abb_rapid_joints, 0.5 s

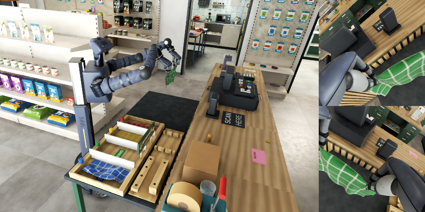R joints 112 10 -80 80 70 -101 95, 587 16 366, 9 17 -98, 90 -44 0, 0, tips 15 42 126, 17 55 127, 7 45 63, -10 43 56, -22 42 51. L joints 98 22 -55 53 79 -88 -3, 686 150 364, -4 -6 -100, -83 56 0, 0, tips 15 -39 126, 17 -52 126, 6 -45 63, -10 -43 56, -22 -42 51. Torso joints 632. Base. Camera 255 -1556 929, 16 86 -49, 99 -15 5
T_ROB_R: MoveAbsJ [111.7,10.3,-79.7,80.1,70.2,-100.9,94.9], vmax, fine, tool0;
T_ROB_R: g_MoveTo 0.0;
T_ROB_R: Set_thumb [15.2,42.3,125.6];
T_ROB_R: Set_index [16.8,54.7,126.5];
T_ROB_R: Set_middle [6.5,44.9,62.8];
T_ROB_R: Set_ring [-9.8,43.2,55.6];
T_ROB_R: Set_little [-21.9,41.7,50.9];
T_ROB_L: MoveAbsJ [98.0,22.3,-55.1,53.3,78.6,-87.8,-2.9], vmax, fine, tool0;
T_ROB_L: g_MoveTo 0.0;
T_ROB_L: Set_thumb [14.7,-38.8,125.5];
T_ROB_L: Set_index [16.5,-51.6,125.7];
T_ROB_L: Set_middle [6.4,-45.0,62.9];
T_ROB_L: Set_ring [-10.0,-43.1,55.8];
T_ROB_L: Set_little [-22.0,-42.0,50.7];
Set_torso [632.4];
Set_base [0.0,0.0,0.0];

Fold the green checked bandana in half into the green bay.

T_ROB_R: MoveAbsJ [111.7,10.5,-79.7,80.4,70.2,-101.0,95.0], vmax, fine, tool0;
T_ROB_R: g_MoveTo 0.2;
T_ROB_R: Set_thumb [17.3,68.7,114.7];
T_ROB_R: Set_index [20.8,27.5,114.5];
T_ROB_R: Set_middle [6.5,44.4,63.1];
T_ROB_R: Set_ring [-9.9,42.8,55.7];
T_ROB_R: Set_little [-21.3,41.2,51.2];
T_ROB_L: MoveAbsJ [98.1,22.2,-55.2,53.5,78.5,-87.8,-2.7], vmax, fine, tool0;
T_ROB_L: Set_thumb [17.8,-65.7,114.5];
T_ROB_L: Set_index [21.5,-26.5,113.6];
T_ROB_L: Set_middle [6.5,-45.0,62.8];
T_ROB_L: Set_ring [-10.2,-43.4,55.7];
T_ROB_L: Set_little [-21.7,-42.0,50.6];
Set_base [0.0,0.0,-13.6];
